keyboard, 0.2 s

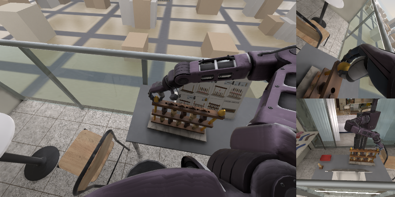R 42 442 312, 8 100 -3, -92 8 39, 18, tips 14 25 104, 20 55 105, 6 57 105, -8 34 54, -18 33 48. Base. Head -15 54. Camera 723, 0 81 58, 100 0 0

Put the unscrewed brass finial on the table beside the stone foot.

> q13 x15 thumb 0 0 1 index 0 -2 -1 middle 0 -2 -2 ring 0 0 -1 little 0 0 -1
